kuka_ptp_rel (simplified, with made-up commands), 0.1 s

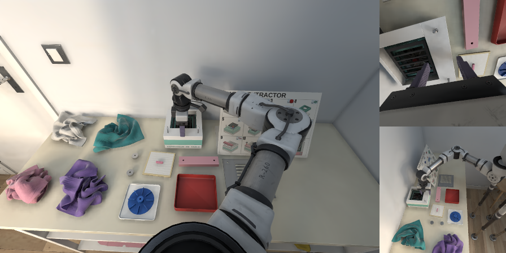R joints 41 94 -96 94 -86 83 -39, 780 54 122, 0 1 -100, -100 -3 0, 66. Torso joints 663. Base. Head 2 46. Camera 251 3 676, 70 3 -72, 4 -100 0

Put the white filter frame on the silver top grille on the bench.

PTP_REL {A1 -0.31, A2 -0.15, A3 -0.49, A4 -0.17, A5 -0.40, A6 -0.05, A7 0.14}
